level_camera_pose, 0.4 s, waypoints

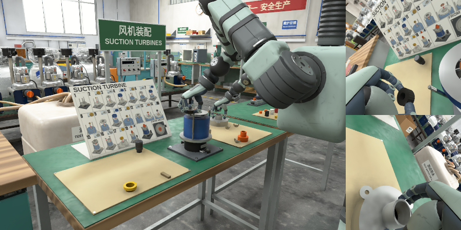R 264 373 1377, 0 100 1, -95 0 30, 49, tips 13 8 105, 20 70 105, 5 70 105, -8 33 55. L 67 238 910, 0 100 -1, 100 0 -3, 11, tips 14 -23 91, 15 -54 92, 6 -38 52, -9 -35 47. Base. Camera 416, 0 26 97, 100 -1 0
R566593594500600501405500530049t500500500i500500500m500500500r500500500 L517559478500600499600500497011t500500500i500500500m500500500r500500500 B500500500

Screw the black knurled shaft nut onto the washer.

R566593594500600501405500530050m500501500 L524555498500600499600500497000t502489495i502512494
